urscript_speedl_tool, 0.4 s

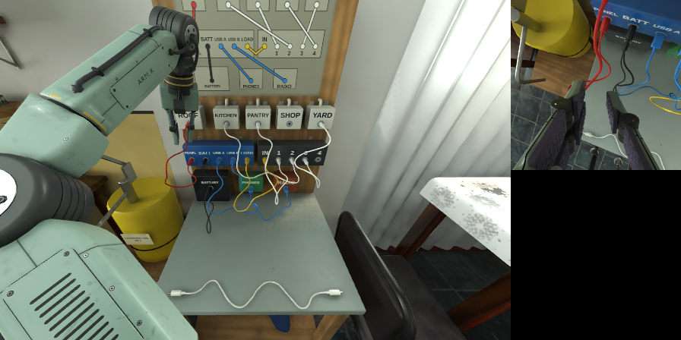R -214 187 479, -23 95 19, 94 16 31, 24. Base. Head 0 33. Camera 578, 0 54 84, 100 0 0

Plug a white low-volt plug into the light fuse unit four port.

speedl(in_tool([-0.208, -0.048, 0.164, 0.10, -0.18, -0.94]), a=5)
rq_move(204)
set_base([0.000, 0.000, 0.000])
set_head([0.00, 0.00])
